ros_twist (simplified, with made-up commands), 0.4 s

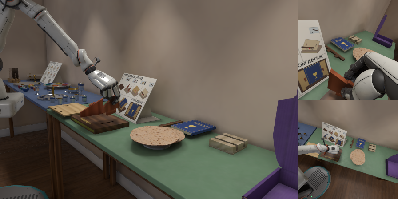R 680 -84 147, 26 23 -94, 67 -74 0, 7, tips 21 51 177, 34 79 178, 8 80 178, -14 61 79, -31 59 72. Base. Camera 474 -1332 419, 32 93 -20, 95 -32 4

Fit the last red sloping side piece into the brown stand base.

twist: {linear: {x: -0.040, y: -0.065, z: -0.027}, angular: {x: -0.09, y: 0.15, z: -0.75}}
gripper: {position: 0.000}
thumb: {thumb_x: -0.002, thumb_y: -0.006, thumb_z: 0.001}
index: {index_x: 0.000, index_y: 0.002, index_z: 0.000}
middle: {middle_x: 0.000, middle_y: 0.002, middle_z: 0.000}
ring: {ring_x: 0.000, ring_y: 0.000, ring_z: 0.000}
little: {little_x: 0.000, little_y: 0.000, little_z: 0.000}
cmd_vel: {linear: {x: 0.000, y: 0.000}, angular: {z: 0.000}}
